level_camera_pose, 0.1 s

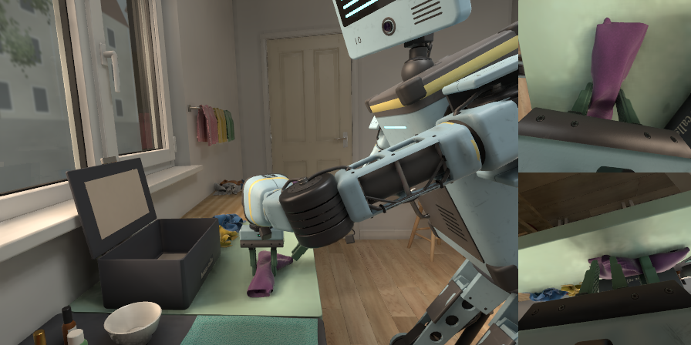R 88 359 852, -64 76 8, -12 0 -99, 20. L -6 372 779, 0 100 0, -99 0 13, 40. Base. Camera 389, -1 14 99, 100 5 0
R522590463436576508488500401020 L498593445500600500401500513040 B500500500

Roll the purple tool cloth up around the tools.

R524588461433574508488499401025
